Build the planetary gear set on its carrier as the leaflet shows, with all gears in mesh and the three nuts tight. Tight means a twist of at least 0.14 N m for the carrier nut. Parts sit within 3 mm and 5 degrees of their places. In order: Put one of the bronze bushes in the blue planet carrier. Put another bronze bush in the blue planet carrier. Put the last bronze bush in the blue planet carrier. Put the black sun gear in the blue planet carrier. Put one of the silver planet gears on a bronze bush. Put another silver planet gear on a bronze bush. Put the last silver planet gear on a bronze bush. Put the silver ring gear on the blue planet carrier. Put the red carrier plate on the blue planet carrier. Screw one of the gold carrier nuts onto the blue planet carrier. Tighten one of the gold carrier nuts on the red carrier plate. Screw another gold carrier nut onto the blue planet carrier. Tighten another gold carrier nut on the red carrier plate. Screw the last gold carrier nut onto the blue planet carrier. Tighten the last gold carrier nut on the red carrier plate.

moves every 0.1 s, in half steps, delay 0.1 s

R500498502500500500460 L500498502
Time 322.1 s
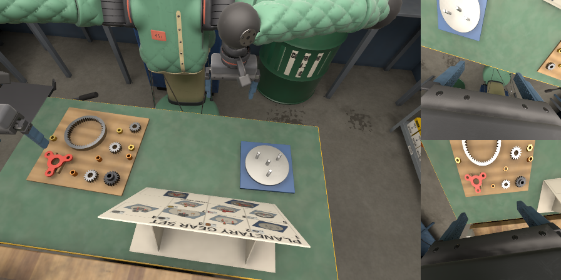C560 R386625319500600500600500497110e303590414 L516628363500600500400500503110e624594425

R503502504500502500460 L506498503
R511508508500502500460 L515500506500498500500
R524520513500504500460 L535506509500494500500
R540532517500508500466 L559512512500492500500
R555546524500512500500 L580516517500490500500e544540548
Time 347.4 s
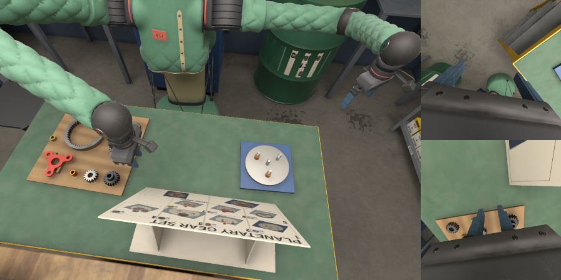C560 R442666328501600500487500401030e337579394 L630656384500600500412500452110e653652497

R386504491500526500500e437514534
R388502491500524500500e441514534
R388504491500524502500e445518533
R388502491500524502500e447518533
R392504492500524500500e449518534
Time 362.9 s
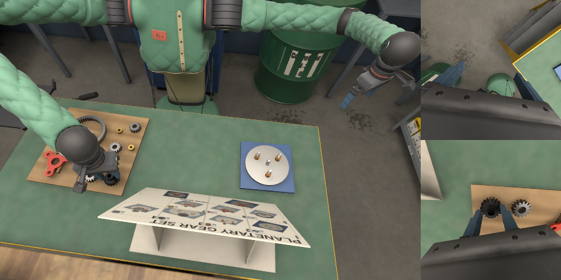C560 R422678319500600501401500485040e330581396 L630656384500600500412500452110e653652497

R498496502498500500460
hold
hold
hold
hold
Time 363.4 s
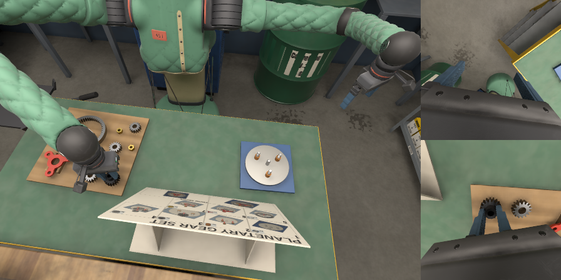C560 R422678319500600500401500485024e330581396 L630656384500600500412500452110e653652497

hold
R498486502
R498472502
R500446502
R500426502
R508416503e517472506
R520422505
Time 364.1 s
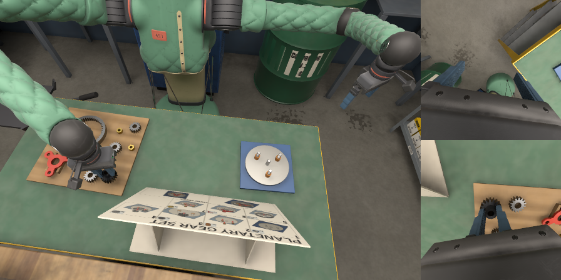C560 R422669318500600500401500486024e329578399 L630656384500600500412500452110e653652497

R546448506500498500500
R569474509
R593490510500498500500e578490460
R605494512500498500500e588490459
R611494515500496500500e592494458
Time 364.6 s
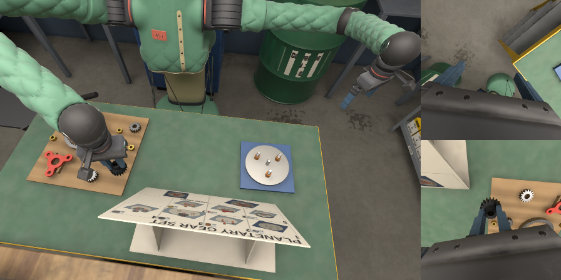C560 R436658320500600500401500484024e339572397 L630656384500600500412500452110e653651497

R609494517e592498460
R611496517e594500460
R609498515500498500500e596504462
R609496513e598508465
R609496513500498498500e599510469
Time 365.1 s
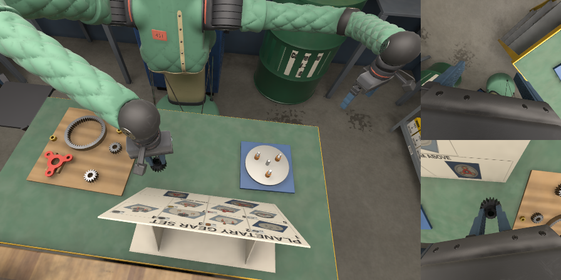C560 R466657323499600500402499482024e362569389 L630656384500600500412500452110e653651497

R609494515498498498500e601510471
R609494515498498500500e602512473
R611496515500496500500e608516474
R609496515e608520478
R607496512e607522482
